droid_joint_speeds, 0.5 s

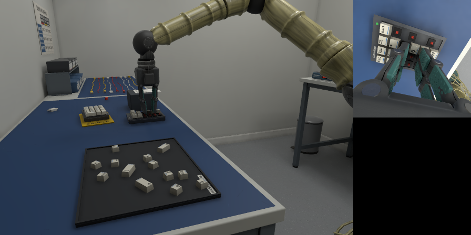R joints 142 36 26 93 -49 -68 96, 783 -357 911, 0 -1 -100, -95 -32 1, 24. Torso joints 443. Camera 652 521 1129, 3 -96 -28, -100 -3 -1

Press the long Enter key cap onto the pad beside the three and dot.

[-0.07, -0.07, 0.29, 0.04, -0.05, -0.10, -0.69, 0.79, 0.001]
